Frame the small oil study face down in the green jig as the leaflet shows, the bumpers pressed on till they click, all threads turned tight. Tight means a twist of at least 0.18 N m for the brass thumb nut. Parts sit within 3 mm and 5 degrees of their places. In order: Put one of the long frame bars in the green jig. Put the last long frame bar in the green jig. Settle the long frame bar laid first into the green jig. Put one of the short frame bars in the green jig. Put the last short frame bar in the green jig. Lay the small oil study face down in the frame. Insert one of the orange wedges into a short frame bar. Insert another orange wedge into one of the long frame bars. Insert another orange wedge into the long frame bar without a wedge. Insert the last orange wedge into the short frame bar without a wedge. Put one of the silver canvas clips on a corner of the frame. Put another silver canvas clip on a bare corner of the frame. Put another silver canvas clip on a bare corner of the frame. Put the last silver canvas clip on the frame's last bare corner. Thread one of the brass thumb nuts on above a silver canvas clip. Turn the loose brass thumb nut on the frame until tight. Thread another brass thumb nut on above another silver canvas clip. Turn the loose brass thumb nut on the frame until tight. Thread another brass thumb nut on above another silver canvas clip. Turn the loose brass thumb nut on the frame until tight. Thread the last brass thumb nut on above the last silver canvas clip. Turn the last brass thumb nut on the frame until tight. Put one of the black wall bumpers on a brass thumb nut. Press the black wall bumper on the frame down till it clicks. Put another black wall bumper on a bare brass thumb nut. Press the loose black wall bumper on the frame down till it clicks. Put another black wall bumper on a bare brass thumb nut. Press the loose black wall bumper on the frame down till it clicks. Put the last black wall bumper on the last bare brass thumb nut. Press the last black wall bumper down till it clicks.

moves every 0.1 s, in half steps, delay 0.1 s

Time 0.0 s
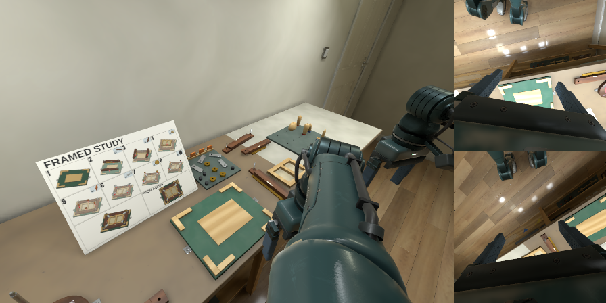C535 R603585343499600500404499470110e678542345 L540596306499600500405499470110e511529238

hold
B501499502
B503496509
B507493518
B511489527
B516486536
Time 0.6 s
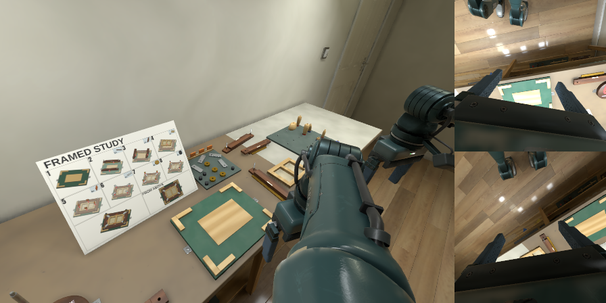C535 R601585344499600500406499467110e675542350 L539596305499600500406499466110e513529235

B519482544
B522479552
B524477558
B528475565
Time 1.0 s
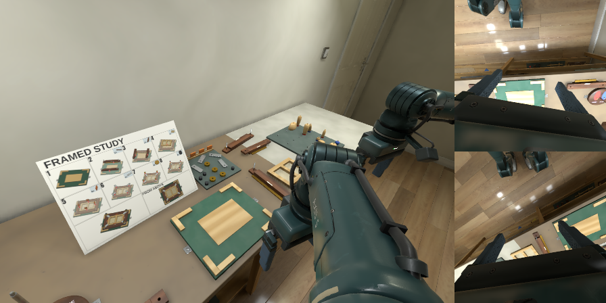C535 R593585348499600499411499455110e664542366 L536596301499600500411499454110e520529229

B531473571
B532471575
B534470579
B536468583
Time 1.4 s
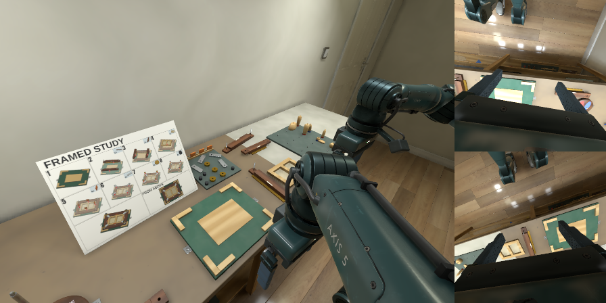C535 R580585353499600499420499440110e650542381 L533596297499600500421499439110e529529223

B536468584
B537467586
B537468585
B537468583
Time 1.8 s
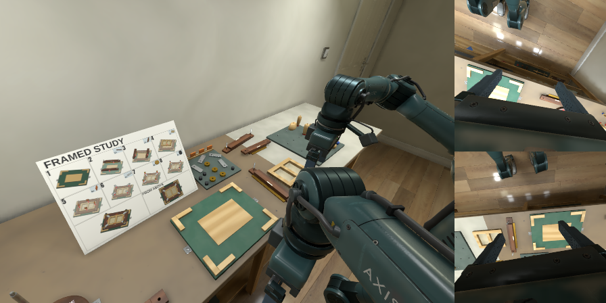C535 R561585355500600499440499420110e616542403 L531596288500600500441499420110e549529215

B536469582
B534470580
B532472575
B530473570
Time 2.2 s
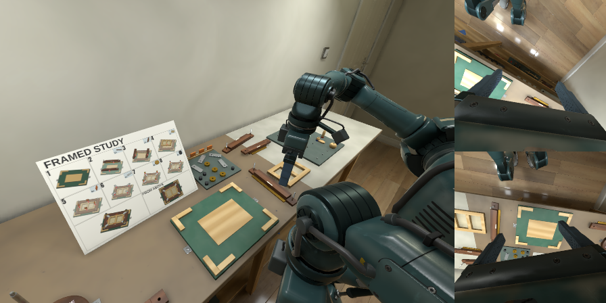C535 R546585353500600499458499409110e594542410 L531596281500600499459499409110e562529214

B527475564
B525477558
B521480551
B518483544
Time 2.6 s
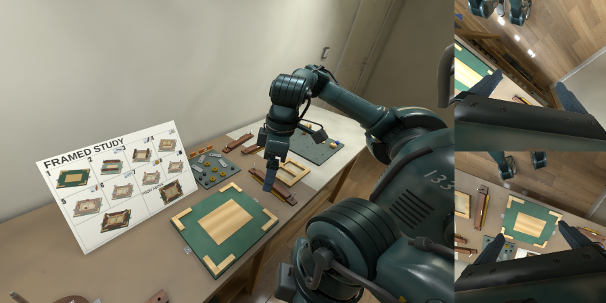C535 R532585348500600499478499403110e564542414 L532596275500600499478499402110e577529216

B514486535
B511489526
B507493517
B503497508
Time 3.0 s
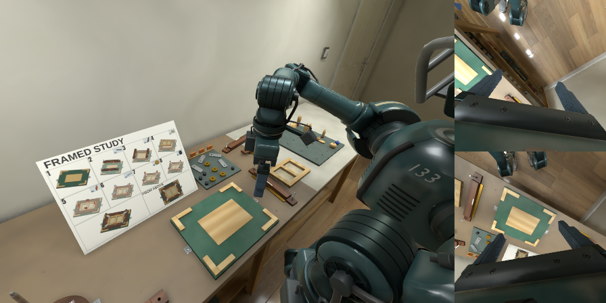C535 R526585345500600499487499401110e554542414 L533596272500600499488499401110e583529217

hold
hold
hold
hold
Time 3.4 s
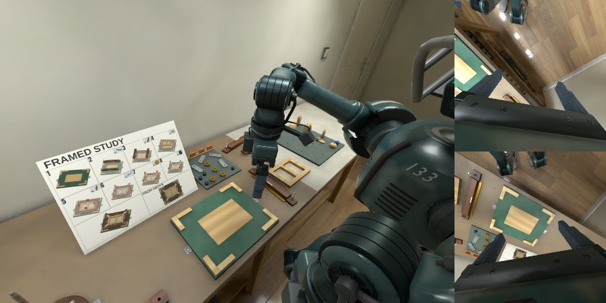C535 R526585344500600499488499401110e553542414 L533596271500600499489499401110e583529217

hold
R502508524500510500495
R502518553500522500486
R503530586500534500500
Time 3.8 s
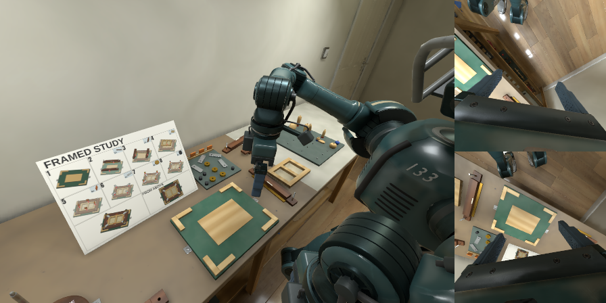C535 R526586347500600499483499401110e554542415 L533596271500600499489499401110e583529217

R504536608500544500476
R505542623500550500500
R506544630502552499473e560522598
R506544633502554499500
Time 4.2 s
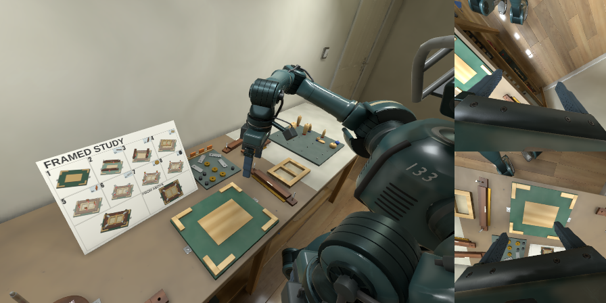C535 R526594370500600499453499412090e561547433 L533596271500600499489499401110e583529217

R506542630500552500481
R507544631500552500500
R507544631502554499490
R504544631502554499500
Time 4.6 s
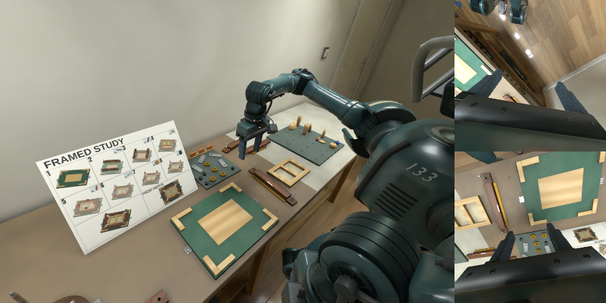C535 R527604401500600499420499440058e580555455 L533596271500600499489499401110e583529217

R505544628502552499496e571524545
R504544631502552499500
R505544628500552500500
R504544631500554500500
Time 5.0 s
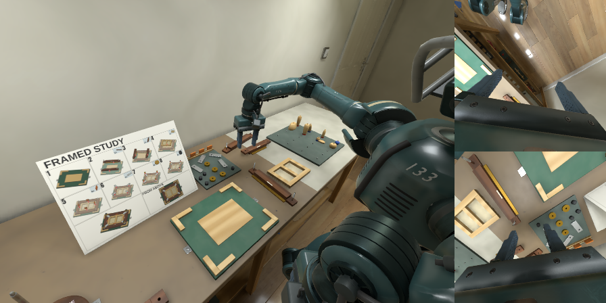C535 R528612425500600499405500470054e591559462 L533596271500600499489499401110e583529217

R504544631503554500500
R504544631503554500500
R506544630503552500500
R504544631503552500500e519508505
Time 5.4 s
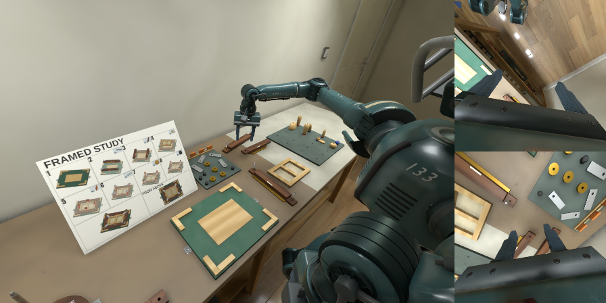C535 R529622453500600499400500509054e602564467 L533596271500600499489499401110e583529217

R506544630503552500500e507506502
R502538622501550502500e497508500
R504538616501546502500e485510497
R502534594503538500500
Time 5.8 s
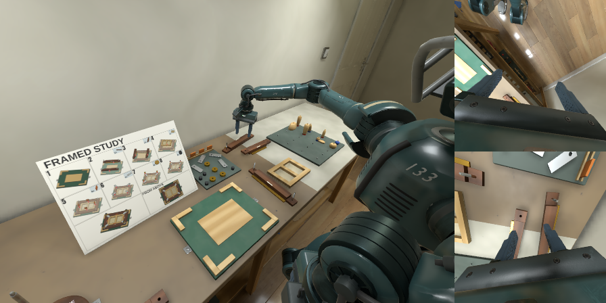C535 R530632482500600499413500548054e603567467 L533596271500600499489499401110e583528217

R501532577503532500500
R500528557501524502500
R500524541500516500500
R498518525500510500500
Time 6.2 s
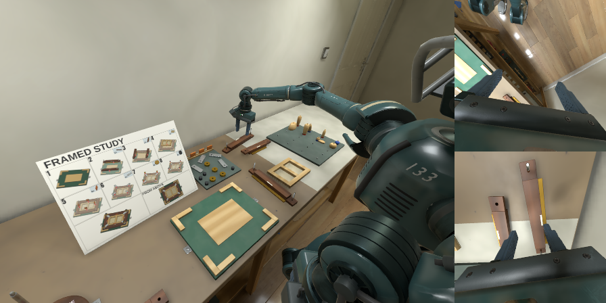C535 R531637494500600500422500563054e599569466 L533596271500600499489499401110e583529217

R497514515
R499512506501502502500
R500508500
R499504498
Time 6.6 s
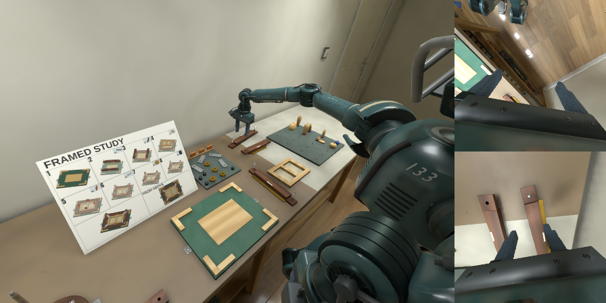C535 R531640497500600500425500566054e597570465 L533596271500600499489499401110e583529217

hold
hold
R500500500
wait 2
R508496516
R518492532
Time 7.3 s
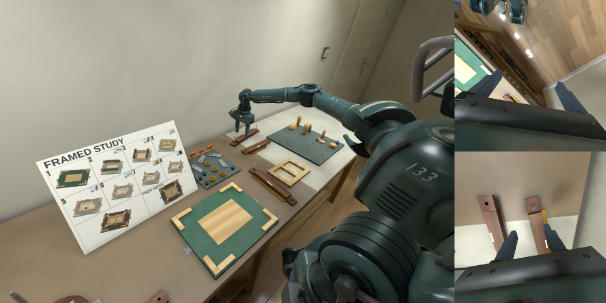C535 R531641497500600500425500566054e597570465 L533596271500600499489499401110e583529217

R528488550
R530488555
R528492552
R523496541
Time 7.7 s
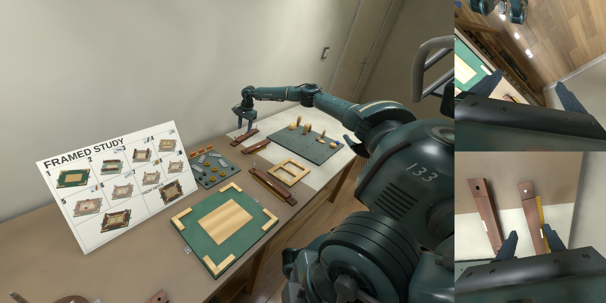C535 R535639506499600500425500566054e597571465 L533596271500600499489499401110e583529217

R517502530
R511506520502500499500
R505508512
R502510506
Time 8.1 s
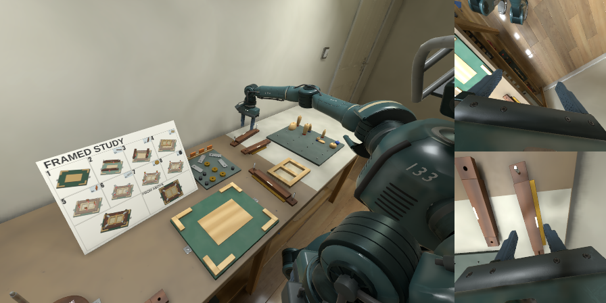C535 R539639513500600500425500566054e596572465 L533596271500600499489499401110e583529217

R501508502
R500506500
hold
hold
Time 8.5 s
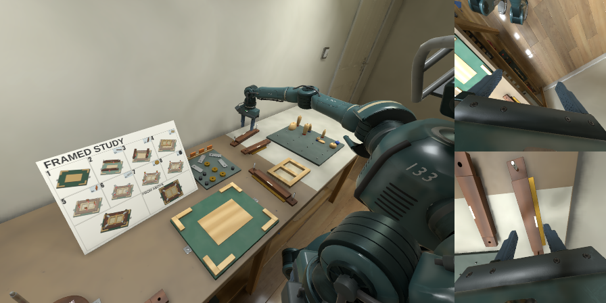C535 R539640514500600500425500566054e595572464 L533596271500600499489499401110e583529217

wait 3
R500510500
R500522500500498500500
R498536501
R498544501
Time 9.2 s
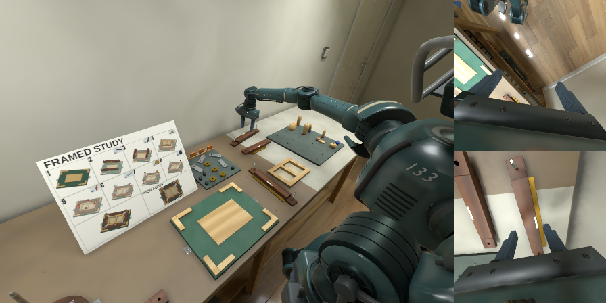C535 R539644514500600500424500565054e593575463 L533596271500600499489499401110e583529217

R500546500
R500542500
R500532500
R500522500
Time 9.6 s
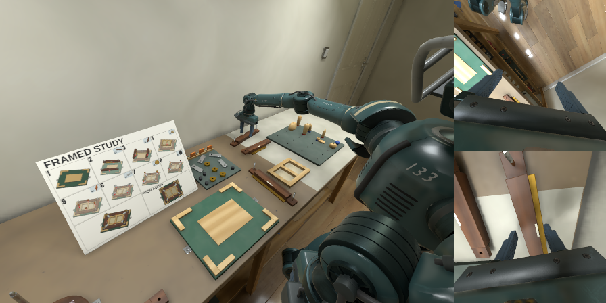C535 R539653514500600500424500565054e590579461 L533596271500600499489499401110e583529217

R500510500
hold
hold
R500500500500500500467
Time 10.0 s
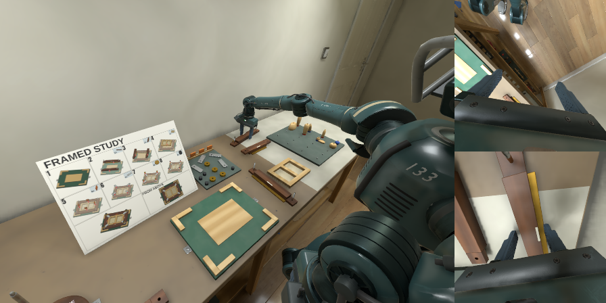C535 R539655514500600500424500565054e589580461 L533596271500600499489499401110e583529217

hold
hold
hold
hold
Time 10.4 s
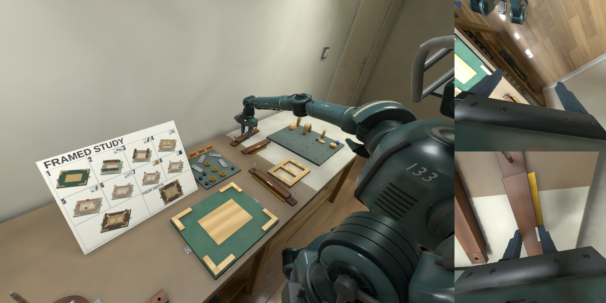C535 R539655514500600500424500565034e589580461 L533596271500600499489499401110e583529217

hold
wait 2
R500486497
R499470493
R498450478
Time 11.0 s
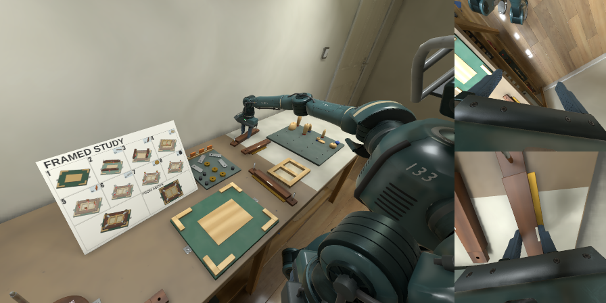C535 R539653513500600500424500565034e590580461 L533596271500600499489499401110e583529217

R494436455498500501500
R493432425498502501500
R491438401
R489458382497502500500
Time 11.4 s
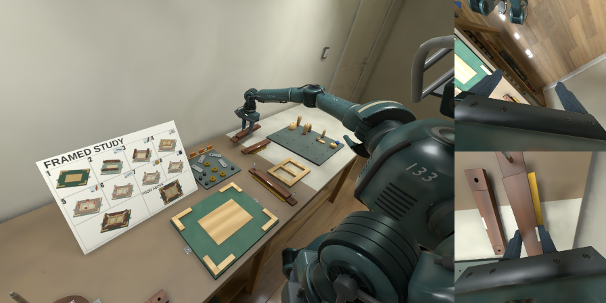C535 R538640502500600500425499566034e602571467 L533596271500600499489499401110e583529217

R487474374497504500500e532484507 Le500500500
R486488367
R488496362500502500500
R488500362500502500500
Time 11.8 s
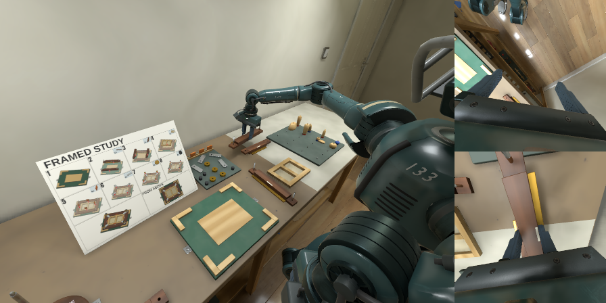C535 R536635476500600500426500567034e610568468 L533596271500600499489499401110e583528217

R486500361497504500500
R486500364497504500500
R486500364e454494488
R486500364500502500500e445488483
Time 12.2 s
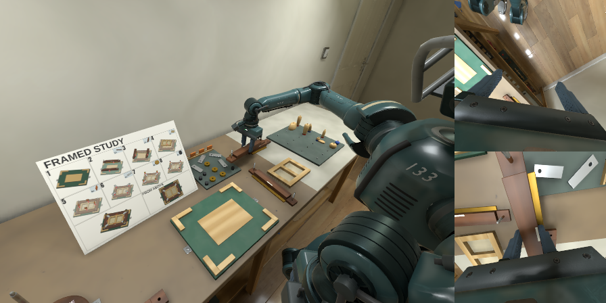C535 R533635448500600500428500569034e606568468 L533596271500600499489499401110e583528217

R488500362498504501500
R489500367
R487498365499504498500
R486500367499504498500
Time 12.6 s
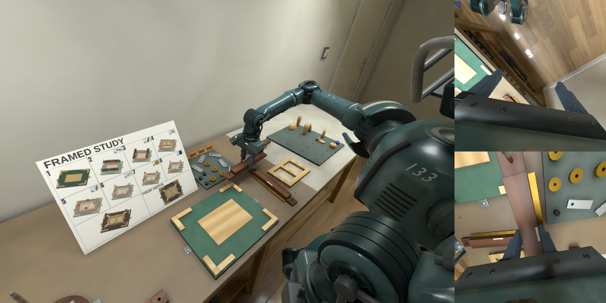C535 R531635419500600500429500571034e593567464 L533596271500600499489499401110e583529217

R486500364e411492446
R487500365498504501500 Le500500500
R487496368
R487498365500504500500
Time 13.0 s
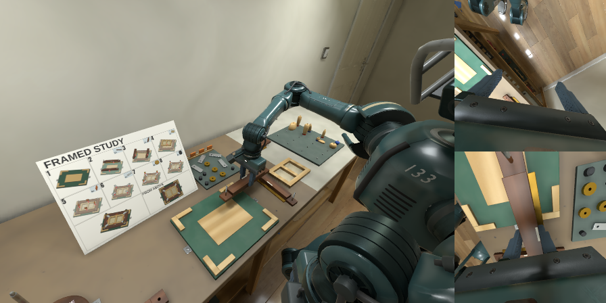C535 R528635388500600500432500573034e570565448 L533596271500600499489499401110e583528217

R487502368
R486504376498502501500
R490508387498502501500
R492518408
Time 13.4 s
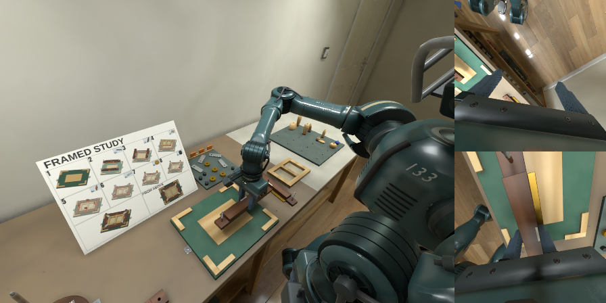C535 R526636364501600500433501574034e558566434 L533596271500600499489499401110e583529217

R493526428501502502500
R495530450
R498528466498502501500
R499524480
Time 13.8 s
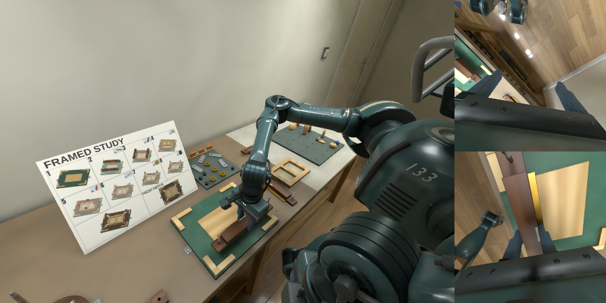C535 R525641350500600501434500575034e550570419 L533596271500600499489499401110e583529217

R498518488
R499512496
R500508500
hold
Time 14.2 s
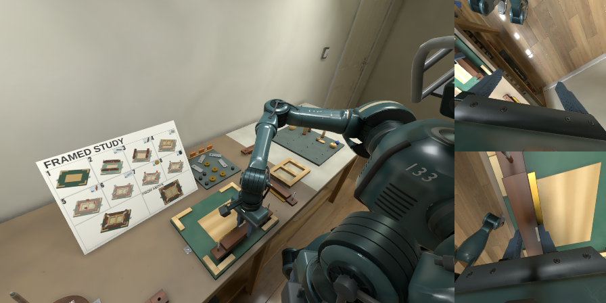C535 R524645348500600500434500575034e550573417 L533596271500600499489499401110e583529217

hold
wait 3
R502500499
R506502498502498499500
R509504498503498497500
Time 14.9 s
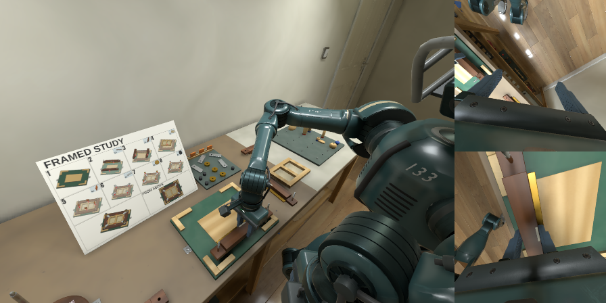C535 R525645348500600500434500575034e550573417 L533596271500600499489499401110e583529217

R504508499
R500510500
R500512500
R501510504503500497500
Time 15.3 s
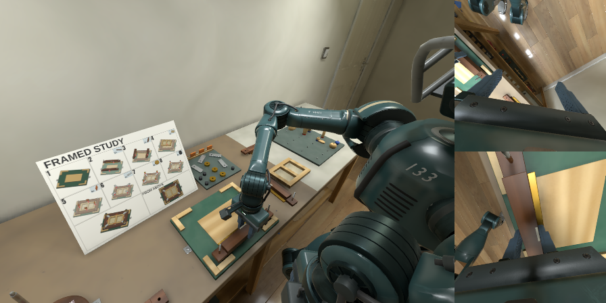C535 R525647348501600501433500575034e549574416 L533596271500600499489499401110e583529217

R501510504503500495500
R498506501
R497502497500500500500
R497502497498500504500
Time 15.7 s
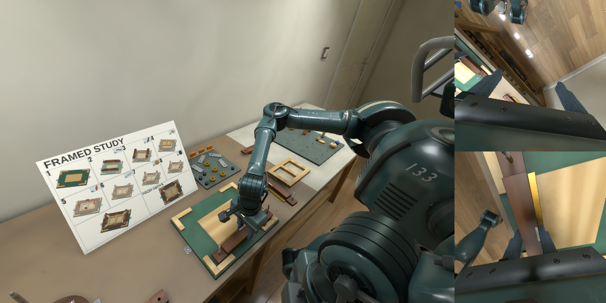C535 R525649348504600502433501575034e549575415 L533596271500600499489499401110e583529217

R500504497497500505500
R503504497
R503504495
R502508496
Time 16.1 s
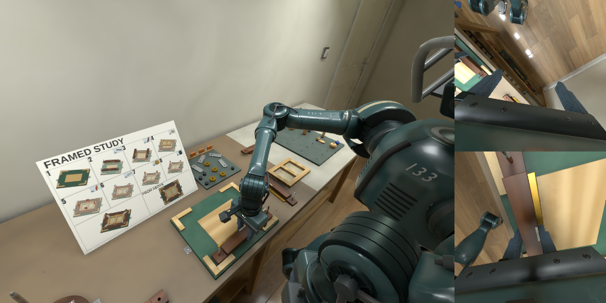C535 R525650348502600502434500575034e549575415 L533596271500600499489499401110e583529217

R502510499
R502510499
R503510500
hold
hold
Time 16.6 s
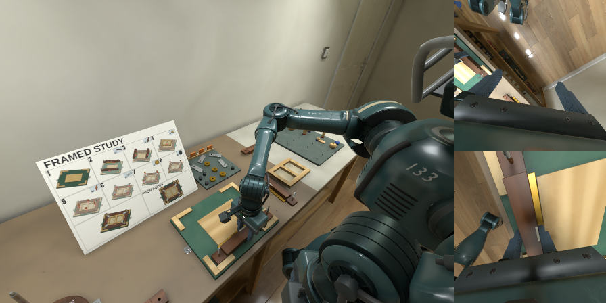C535 R525650347502600501434500575034e549575415 L533596271500600499489499401110e583529217

hold
hold
hold
R500500500500500500500
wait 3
R500500500500500500513
hold
hold
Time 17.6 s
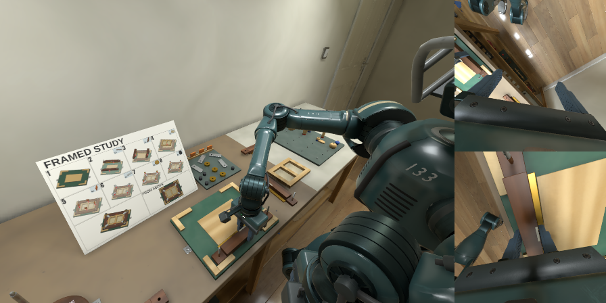C535 R525650347502600501434500575044e549575415 L533596271500600499489499401110e583529217

hold
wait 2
R501492502
R505482506498504501500
R515472521498516501500
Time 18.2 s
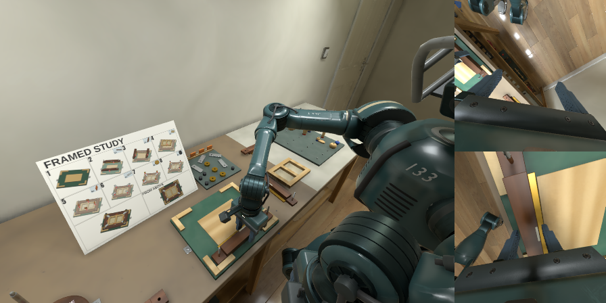C535 R525650348502600501434500575047e549575415 L533596271500600499489499401110e583529217

R524466542500532500504
R541470572500552500500
R555478598501570502505
R566486614501582502500
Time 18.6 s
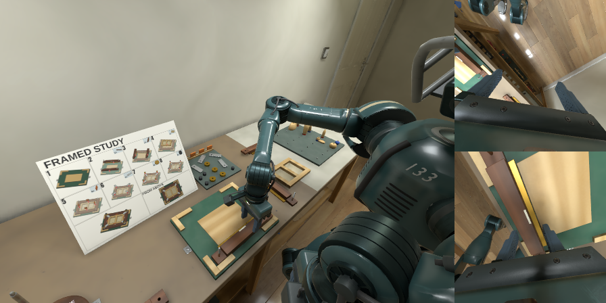C535 R530643356501600500452500588051e553571426 L533596271500600499489499401110e583529217

R568488617500586500500
R569490619500588500500
R568490620502588499500e613492599
R567492616502586499500e622492589
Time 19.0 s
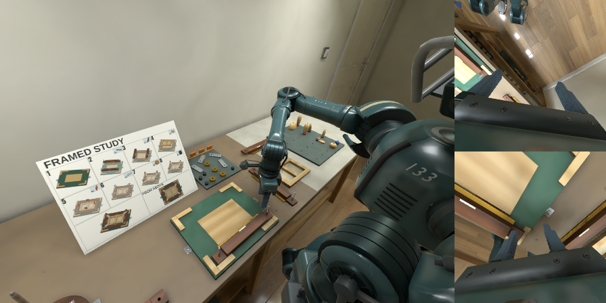C535 R544641380500600500510500599053e571570449 L533596271500600499489499401110e583529217

R561492605500578500500e624496572
R551498587500564500500e614500554
R543500574502554499500
R530506555502540499500
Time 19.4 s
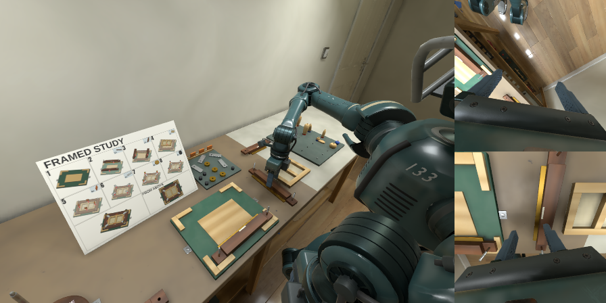C535 R556639403499600500562501579053e596569465 L533596271500600499489499401110e583529217

R522508539502528499500
R515510524500518500500
R508510516500510500500
R504510507
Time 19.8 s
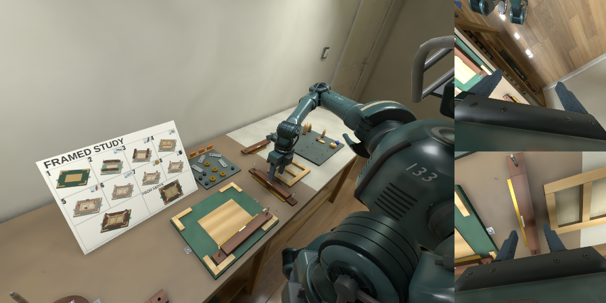C535 R562641412500600500579500562053e610570468 L533596271500600499489499401110e583529217

R500508503
hold
hold
hold
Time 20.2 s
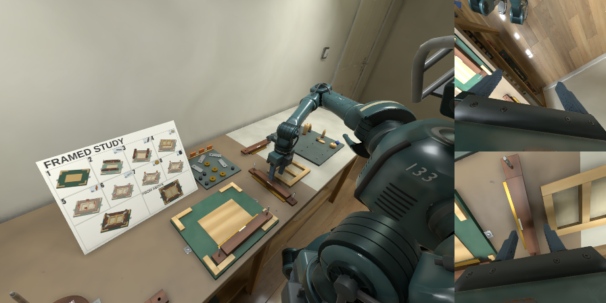C535 R562642413500600500579500561053e610570468 L533596271500600499489499401110e583529217

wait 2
R493504498500502500500
R487510497
R487526497
R492538499
R496546498
